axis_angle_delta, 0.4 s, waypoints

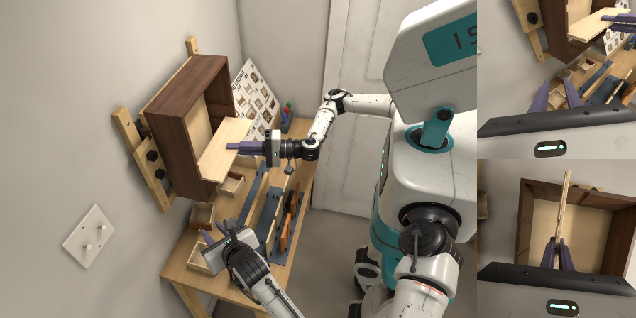R 606 -12 351, 97 23 0, 0 0 100, 10. L 552 270 307, 68 -51 -53, -60 -80 0, 35. Base. Camera 239 642 1040, 33 -63 -70, -93 -36 -11

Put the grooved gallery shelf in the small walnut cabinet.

right position: 4.5 0.0 0.0; rotation: -0.19 -0.98 0.01 0.5; gripper: 0.0
left position: 0.0 0.0 0.0
base: 0.0 0.0 0.0
